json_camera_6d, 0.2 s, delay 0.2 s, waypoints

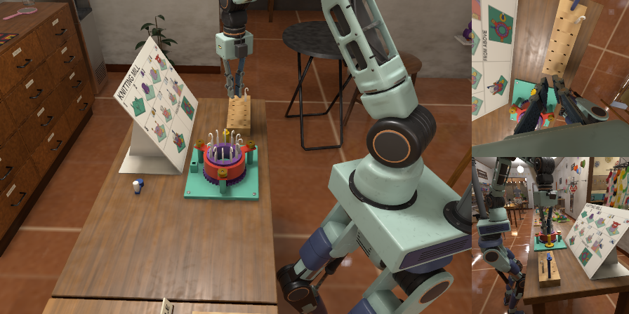R -4 -212 1136, 0 78 62, 88 -30 38, 14. Base. Camera 1573, 0 -78 -63
{"arm": {"position": [-0.004, -0.212, 1.136], "rotation": [-0.483, -0.544, 0.686, 0.876, -0.303, 0.377], "gripper": 0.014}, "base": [0.000, 0.000, 0.000]}

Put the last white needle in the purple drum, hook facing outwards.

{"arm": {"position": [0.016, -0.246, 1.191], "rotation": [-0.803, -0.379, 0.460, 0.596, -0.505, 0.624], "gripper": 0.014}, "base": [0.000, 0.000, 0.000]}
